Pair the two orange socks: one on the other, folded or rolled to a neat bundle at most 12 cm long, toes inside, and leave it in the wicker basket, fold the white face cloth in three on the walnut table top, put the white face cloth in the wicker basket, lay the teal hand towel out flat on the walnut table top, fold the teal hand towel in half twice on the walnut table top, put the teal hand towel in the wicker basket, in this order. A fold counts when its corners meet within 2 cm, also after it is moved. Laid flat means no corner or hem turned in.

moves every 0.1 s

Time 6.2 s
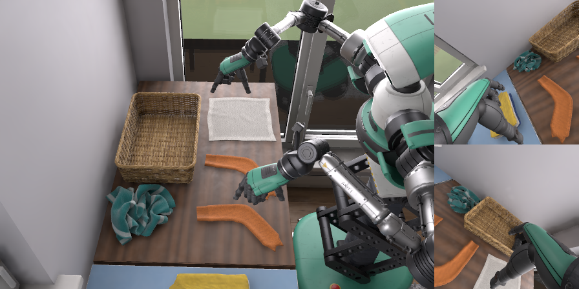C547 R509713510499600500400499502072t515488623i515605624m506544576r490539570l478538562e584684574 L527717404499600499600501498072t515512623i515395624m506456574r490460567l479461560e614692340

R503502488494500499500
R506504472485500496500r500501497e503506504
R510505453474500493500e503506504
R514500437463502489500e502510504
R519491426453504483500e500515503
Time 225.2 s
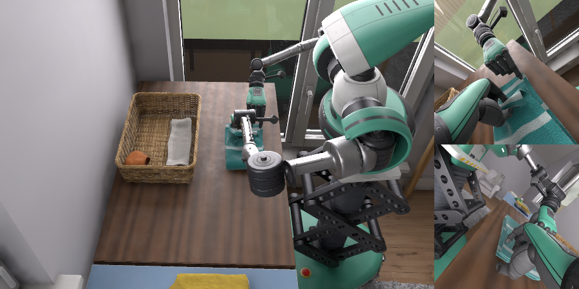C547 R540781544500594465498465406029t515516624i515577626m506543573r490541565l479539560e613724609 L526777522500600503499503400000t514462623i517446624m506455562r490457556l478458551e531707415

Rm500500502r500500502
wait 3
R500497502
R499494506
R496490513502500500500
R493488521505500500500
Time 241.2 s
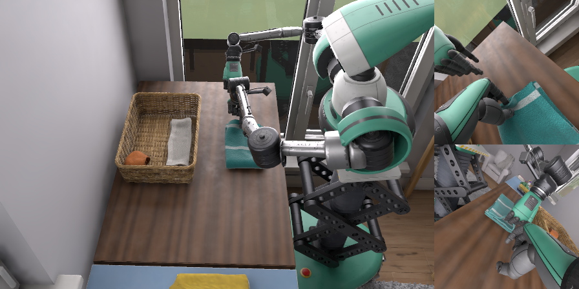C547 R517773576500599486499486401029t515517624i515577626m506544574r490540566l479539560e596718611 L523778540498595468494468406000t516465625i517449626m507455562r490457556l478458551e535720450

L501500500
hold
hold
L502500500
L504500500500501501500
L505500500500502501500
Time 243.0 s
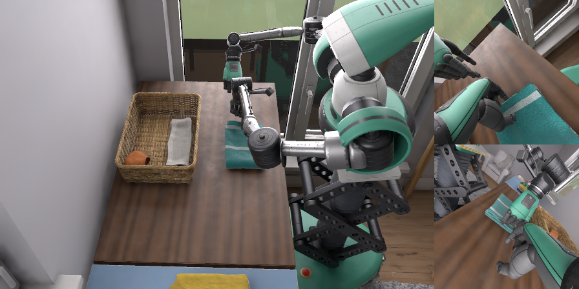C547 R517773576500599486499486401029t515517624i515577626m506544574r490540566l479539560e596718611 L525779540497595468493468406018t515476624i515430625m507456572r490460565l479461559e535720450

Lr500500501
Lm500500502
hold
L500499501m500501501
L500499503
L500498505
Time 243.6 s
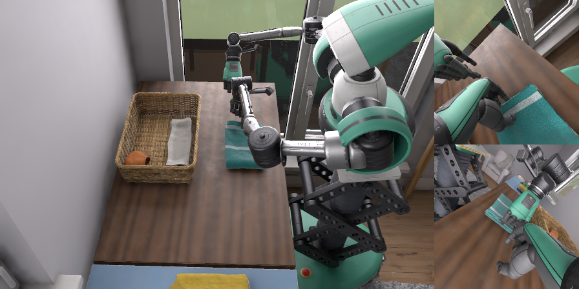C547 R517773576500599486499486401029t515517624i515577626m506544574r490540566l479539560e596718611 L525778541497595468493468406018t515476624i515430626m506457574r490460566l478461559e535720451

L501498506
L500498507
L500497509e502494510
L500494509
L500492508
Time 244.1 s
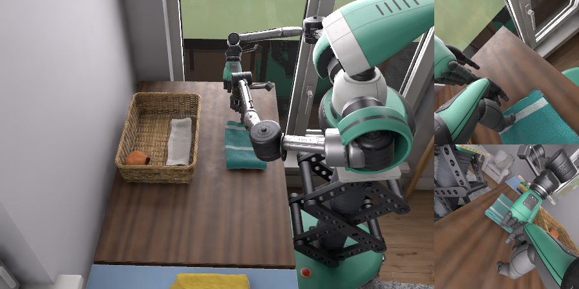C547 R517773576500599486499486401029t515517624i515577626m506544574r490540566l479539560e596718611 L525776545497595468493467406018t515476624i515430626m506457574r490460566l479461559e536718455

L501495504
hold
hold
hold
Rt500497500i500502500 L500495500502500500500t500503500i500497500
Rt500492500i500508500 L500489499505499499500t500509500i500492500
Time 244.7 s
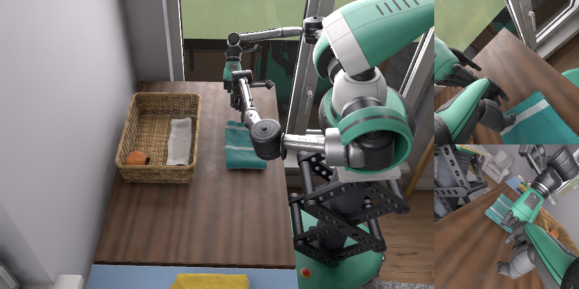C547 R517773576500599486499486401029t515516624i515577626m506544574r490540566l479539560e596718611 L525775546497595469493469405018t515476624i515430626m506457574r490460566l479461559e536717456

R501499498t500492500 L499482493510498499500t500514500i500486500
R502498495500501501500 L500480485513497500500t500513500i500487500e488498461
R503496490500502501500 L500483472513496500500e488499448
R505495486500503501500 L500488460512496501500e493504439
R506494483500503502500 L501493452512496501500e501508433
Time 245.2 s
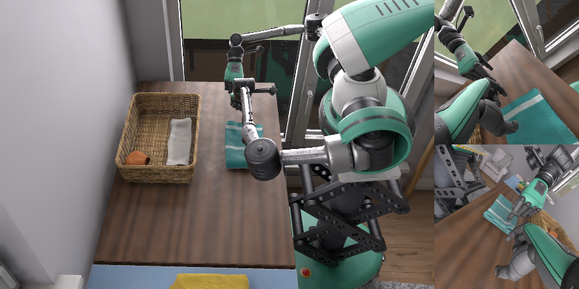C547 R519772573498599486496486401040t515509624i515585626m506544574r490540566l479539560e598714612 L525767536497599489498489401040t515491624i515415626m506457574r490460566l479461559e532718433

R506493480500503502500e507485503 L501496448511495502500
R507494475500503502500e509497501 L501499447509495502500
R507496470500503502500 L501501449508495502500
R506499462500503502500 L501505451507495501500
R505500455500503503500 L501507453505495501500
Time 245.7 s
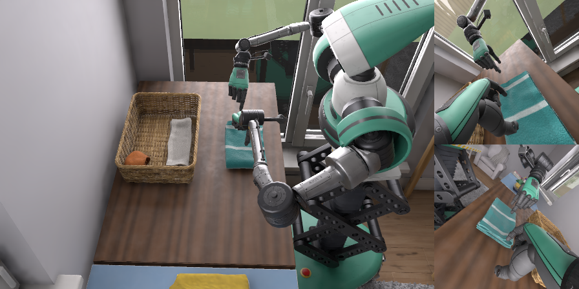C547 R522769558494599486491486401041t515509624i515585626m506544574r490540566l479539560e602711613 L525766509493600507508507401041t515491624i515415626m506457574r490460566l479461559e541722398

R505501453500503503500 L501508455504495502500
R505501455500502503500 L500508459503496502500
R503501465500502502500 L500507469502497501500
R502500477 L500504481501498500500
R501500489 L500502491501499500500
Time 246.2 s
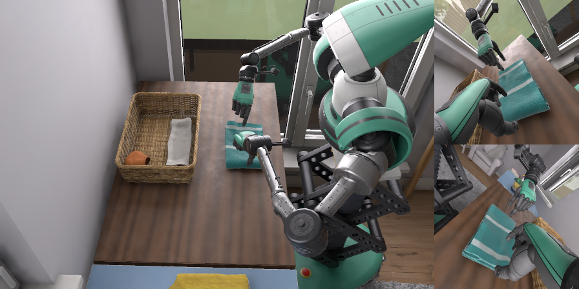C547 R525770537490599487488486402041t515509624i515585626m506544574r490540566l479539560e599716612 L526770490489599512515514402041t515491624i515415626m506457574r490460566l479461559e555721379

hold
hold
R500500500
R500501500
R500505500499500501500 L500504502
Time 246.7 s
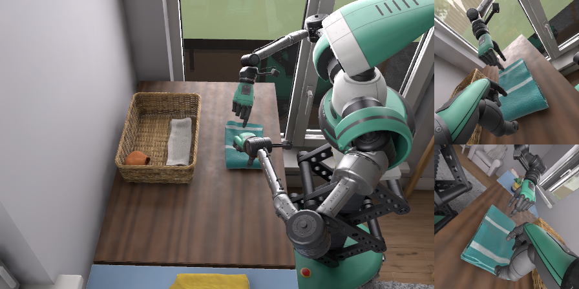C547 R525770536490599487488486402041t515509624i515585626m506544574r490540566l479539560e599717612 L526770490489599513515514402041t515491624i515415626m506457574r490460566l479461559e556721379

R501509501498500501500 L500509504501500500500
R501513502497501500500 L501514506503500501500
R501516502497501501500 L501517507504501501500
R501518502497501501500 L502519506503501501500
R501518502 L501518503502500501500
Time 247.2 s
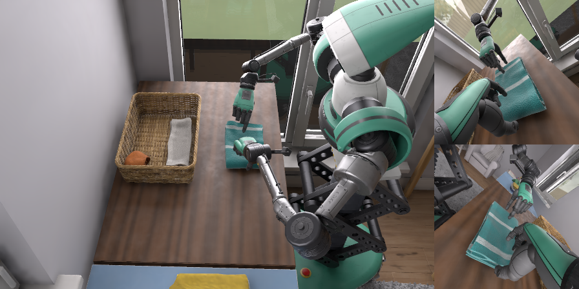C547 R525779537488598482487480403041t515509624i515585626m506544574r490540566l479539560e601719611 L526779493488598517514519403041t515491624i515415626m506457574r490460566l479461559e557726380

R501516501499500500500 L501516501
R501512500 L501513500
R500507500 L500509500
R500504499 L500505500
R500504499 L500505500
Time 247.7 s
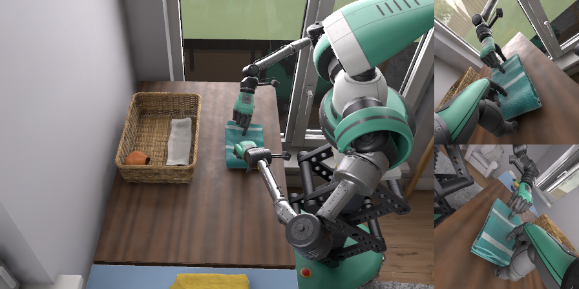C547 R525783537488598482487480403041t515508624i515585626m506544574r490540566l479539560e602723610 L526783493488598518514519403041t514491624i515414626m506457574r490460566l479461559e557728381

hold
R500503500 L499504500t501500501
Ri499500499 L500503500
hold
Li500501500
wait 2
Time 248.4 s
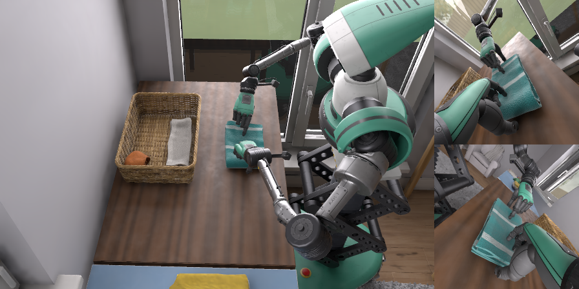C547 R525783537488598482487481403041t514508624i514585625m506544574r490540566l479539560e602723610 L526783493488598517514519403041t514492625i515415625m506457574r490460566l479461559e557728381

R500503499500500500500t501505500i501494500 L499504500500500499500t501497500i500505500
R499504498501500500500 L499505502498500499500
R499503497501500499500i501494500 L499504503
R499503496i500495500 L499503503501500500500i500505500
R499502496498500500500t501505500i500495500 L499503503i500505500
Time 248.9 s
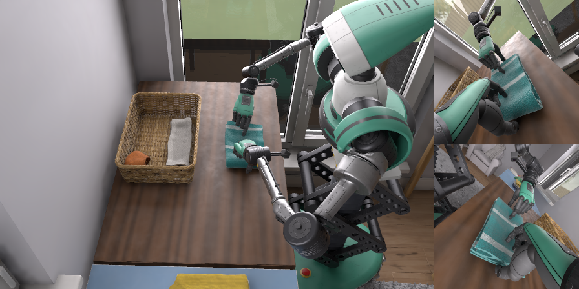C547 R525783536489598484487483402037t515510624i515580625m506544574r490540566l479539560e601724610 L526783494488598516514517403040t514492625i515419625m506457574r490460566l479461559e556728382

R500502497497500501500i500495500 L500503503503500500500i500505500
R500502497496500501500i500496500 L500503503503500500500i500505500
R500502497496500500500t500505500i500496500 L500503502504500500500t501496500i501505500
R499503497496500500500i500496500 L499503503504500500500t501500500i501506500
R499503496496500500500t501505500 L499503503504500500500t501500500
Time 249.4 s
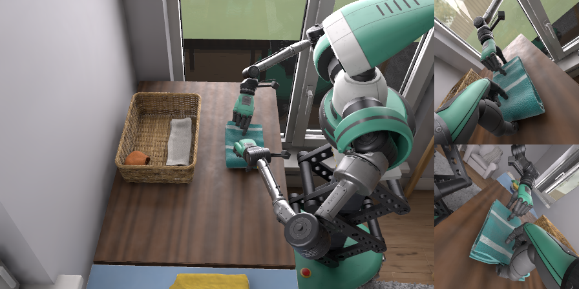C547 R525783535487597479487477403032t514512624i515574625m506544574r490540566l479539560e602725609 L526782496488597521514522403038t514494624i515425626m506457574r490460566l479461559e557729382

R500503496495500500500t501505500i500497500 L500503503505500500500i500505500
R500503497494500500500t501506500i500497500 L500504502505500500500i500505500
R500503497494500501500i500497501 L500504502506500500500i500505500
R500503497494500501500t501505501i500497501 L499504503506500501500i500506500
R499502497495500500500t501505500i500496500 L499504503505500501500t502497501i500506500
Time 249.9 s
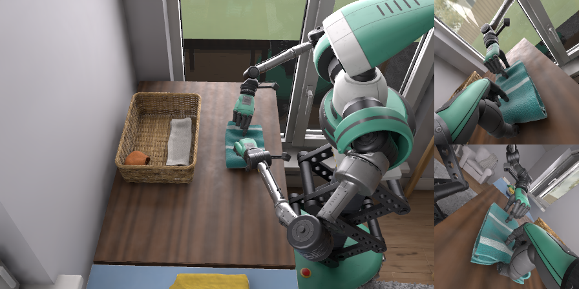C547 R525782533486595471487469406026t514517624i515571626m506544574r490540566l479539560e603728608 L526781497486595528514529405038t513498624i515432626m506457574r490460566l479461559e558729381

Ri500494500 L499503503504500500500i500506500
R499503498t501505500i500494500 Li500506500
Ri500495500 L500503501t501498500i500506500
Rt501504501i500493500 Lt501499500i501507500
Rt501504500i500493499 Lt501499500i501507500
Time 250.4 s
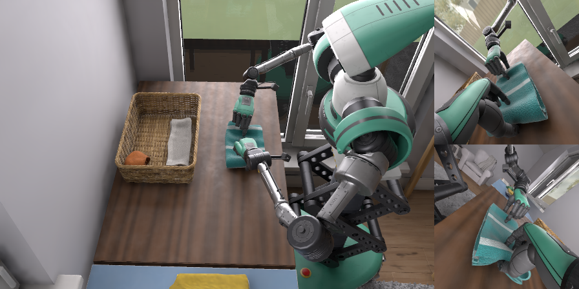C547 R525783532486594470487468406018t514522624i515565626m506544574r490540566l479539560e603729608 L526781498486595529514531406034t514498624i516441626m506457574r490460566l479461559e559730381

Rt501505500i501493499 Li501507499
Rt501506500i501492499 L500503500i501507499
Li501507499
Rt500505500i500498500
Rt500506500i500499499 Li501506498
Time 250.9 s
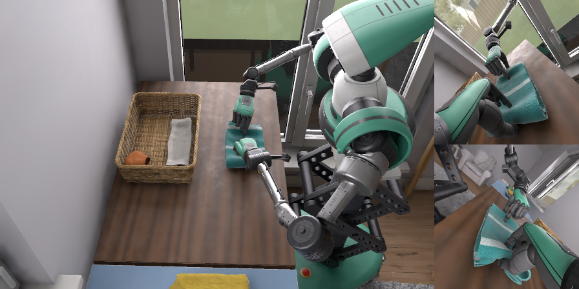C547 R525783532486594469487467406012t514526625i515562626m506544574r490540566l479539560e603729608 L526781498486595530514531406031t514498624i517448626m506457574r490460566l479461559e559730381

Rt500507500 Lt501495500i500503499
Rt501507500 Lt502484500i502512495m500500498r500500498l500500499
Rt501507499 Lt503472498i504521490m500500497r500500497l501500497
Rt501508499 Lt503467495i506527485m500500497
Lt502473494i505523486m500500497r500500497
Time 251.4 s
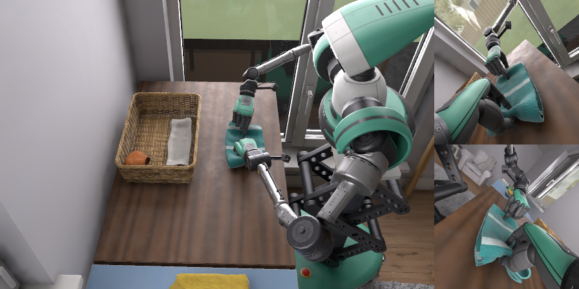C547 R525783532487594469487467406007t515532625i515565626m506544575r490540566l479539560e604729608 L526782498487594530514532406009t516481624i518459622m506457571r490460563l479461557e559730381

Rt500507499 Lt501476495i504520488m500500497r500500497l501499498
Rt501508498i501491498m500500499 Lm500500497l501500498
Rt502518494i503480494m500500497r500500497l501501498 Lt502473493m500500497r500500497l500500498
Rt503528488i505471488 Lt502472492m500500497l500500498
Rt504528487i506470486m500500497r500500497l501500497 L500501500498500499500t502472492m500500497r500499497l500500498
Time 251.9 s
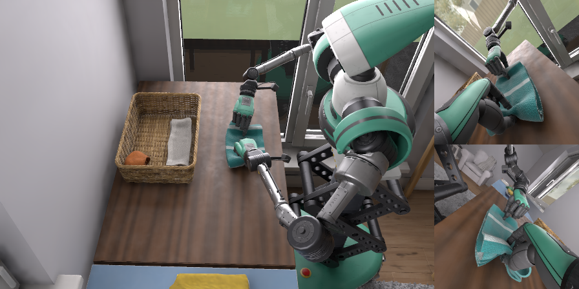C547 R525783532487594469487467406001t516537624i516562626m506544572r490540563l479540558e604729608 L526782498487594530514532406007t516480624i518459622m506457567r490460560l479460554e559730381

Rm500500497r500500497l500500497 L500501501494500499500t502472492i504521487m500500497l500499498
Ri504471487m500500497r500500497 L499501501493499499500t502471492r500499498
Rt503525489m500500497r500500497l500500498 L499501501493499499500m500499498l500499499
Rm500500497r500500497l501501498 Lr499499498l500499499
Rm500500497l501501498 L500501500498500500500
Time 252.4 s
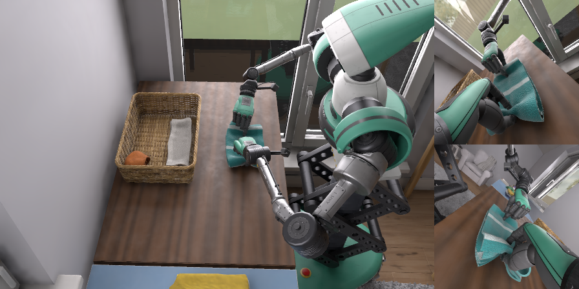C547 R524783532487594469487467406000t516538623i517562626m506545568r490540559l479540554e604729608 L526782498488597521515523404008t515479624i518459622m506456563r490459557l478459552e556730383

Rm500500497r500501497l500501498 Lm500499499l500499499
Rm500500497l500500498 Lr500498499
Rm500500497l500501498
Rm500500497r499501499
Rl500501499
Rr499501499
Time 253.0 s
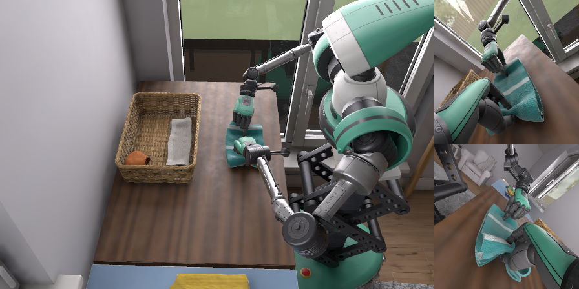C547 R524783532487594469487467406000t516538623i517562626m506545563r490542556l478542551e604729608 L526782498488597521515523404008t515479624i518458622m506455563r490457556l478458551e556730384

Rr500501499
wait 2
R500498500r500501500 L500499499
R500495500501500500500 L500496500499500500500
R500491500502500500500 L499492500
R500486500503499499500 L500487500498500499500
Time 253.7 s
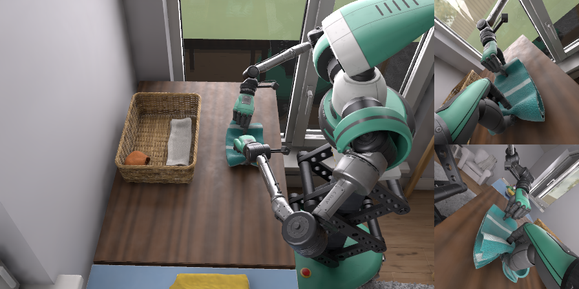C547 R525780532487595471487469406000t516538623i517562626m506545563r490543556l478542551e603728608 L526780498488597520515521403008t515479624i518458622m506455563r490457556l478458551e556730384

R500481500503499499500 L500483499
R500478500504500499500 L500479499498501500500
R500477500505500499500 L499477499498501500500
R500476500505500499500 L500477499498500500500
R500481500504500500500 L500481499498500500500
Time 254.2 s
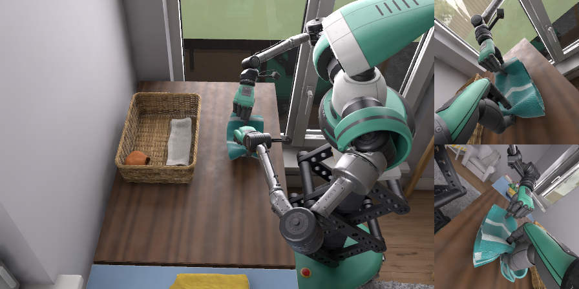C547 R525769532488597478487477404000t516538623i517562626m506545563r490543556l478542551e600720611 L526768498489598517514518403008t515479624i518458622m506455563r490457556l478458551e553725384

R500487500503500500500 L500487499
R500493500502500500500 L500493499
L500498499499500500500
hold
hold
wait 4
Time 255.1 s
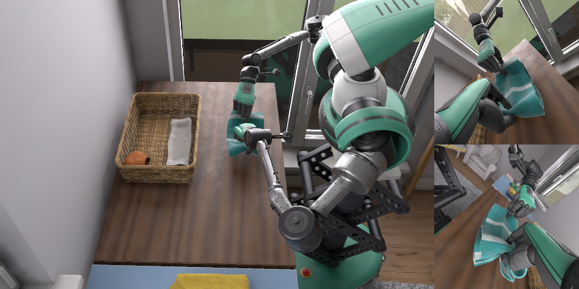C547 R525766532488597480487479403000t516538624i517562626m506545563r490543556l478542551e599718612 L526766498489598516514517403008t515479624i518458622m506455563r490457556l478458551e552724384

R498494501 L498494499
R497488500501500500500 L497488500
R494479499502501499500 L494479501
R491472499502501499500 L491472502
R485467499502501500500i504471487 L485467502e489483505
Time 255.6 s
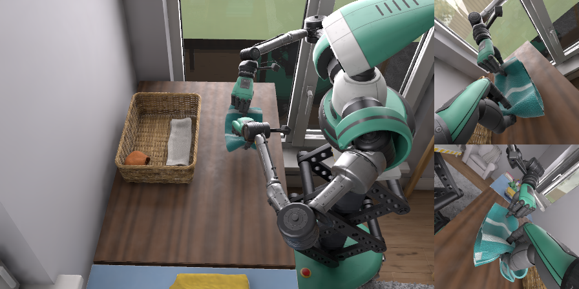C547 R522758532489598482486481403000t516538624i517561626m506545563r490543556l478542551e597718611 L523758498489598516514517403008t515479624i518458622m506455563r490457556l478458551e550721385

R478466500502502500500 L478466502
R470469501 L470469502
R463474501501502501500 L464474502500499501500
R458479501t503526488 L459480502
R456484502501502502500 L456485502500498501500
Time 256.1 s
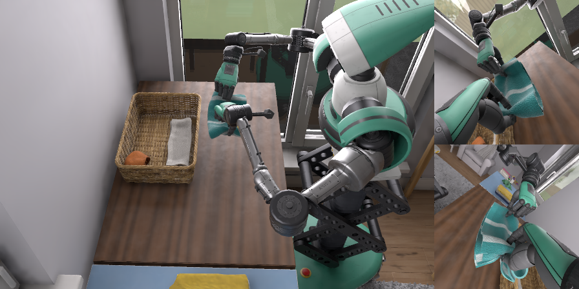C547 R505743532488598485483483403000t515538624i516561626m506545563r490543556l478542551e580727604 L507743499488598515515517403008t515479624i518458622m506455563r490457556l478458551e543714390

R455490502 L454489502500498502500
R454494502500502502500 L454494501499498502500e488494519
R453497502500502502500 L453497501499498502500e489494519
R452499502501503502500 L452499501500498502500e489496522
R452500502501503502500 L452501501500498502500
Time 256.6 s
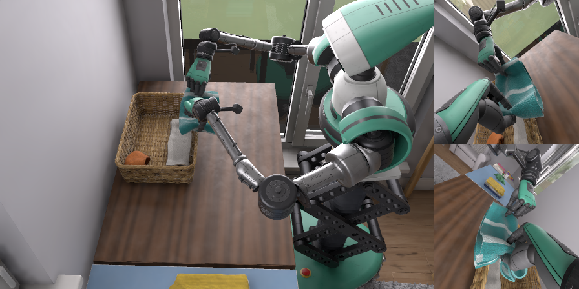C547 R480740532485598486480483403000t515538624i516561626m506545563r490543556l478542551e560729592 L482740500486598514518517403008t515479624i518458622m506455563r490457556l478458551e537712400

R453501503501502503500 L452501501499498502500
R457505503501502503500 L457505501499498502500
R463510503 L463511501500498502500
R472519503500502502500 L472521501500498502500
R480528502 L480529500
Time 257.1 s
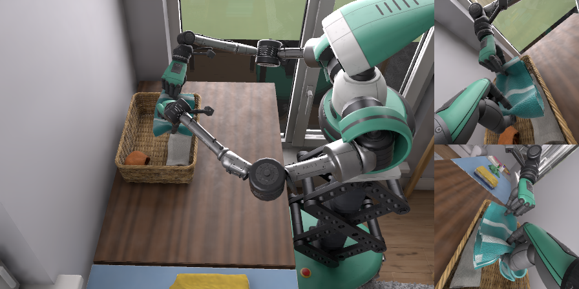C547 R459745533483598486478483404000t515538624i516561626m506545563r490543556l478542551e547725579 L460744500483598514520517404008t515479624i518458622m506455563r490457556l478458551e532712414

R488537502 L488537499499499502500
R493540502 L493541500e502514506
R496539501501501501500 L496541499
R497536501 L498537499
R499531501500501501500 L499532499
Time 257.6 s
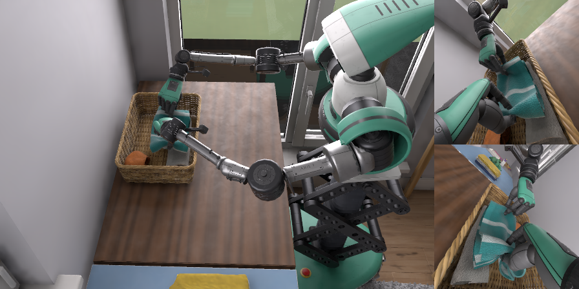C547 R454765533482597487477483404000t515538624i516561626m506545563r490543556l478542551e547731574 L456764501482597514521517404008t515479624i518458622m506455563r490457556l478458551e533720419

R500526501 L500528499
R500520501e502503499 L500522499
R500515500 L500517499
R500510501 L501512499
R501507500 L501508499
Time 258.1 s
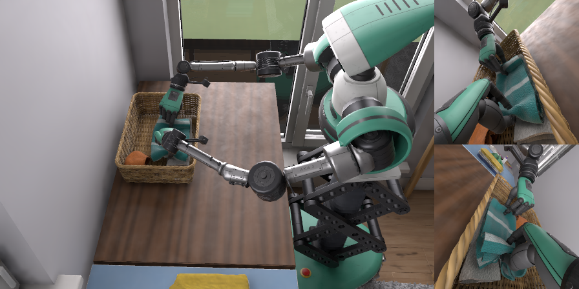C547 R454775533481597487477483404000t515538624i516561626m506545563r490543556l478542551e548733573 L455775500482597514521517404008t515479624i518458622m506455563r490457556l478458551e535724422

hold
L501502499
R500500501
hold
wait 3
R500499502501500500500t503523490i504474489m500500501 L500500498499499500500t502474493i503518489m500500501r500500501
